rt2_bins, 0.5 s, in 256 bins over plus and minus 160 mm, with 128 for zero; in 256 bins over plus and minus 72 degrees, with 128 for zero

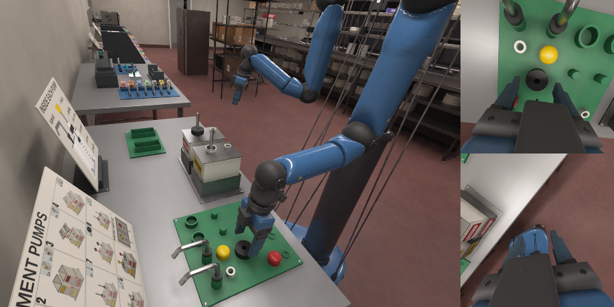R 373 -340 224, 15 -6 -99, -35 -94 1, 54. L 439 350 50, 14 4 -99, 30 -95 0, 69. Base. Camera 591 757 589, -17 -84 -52, -99 14 9

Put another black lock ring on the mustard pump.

0 128 128 128 128 128 128 110 128 128 102 128 128 128 67 128 128 128
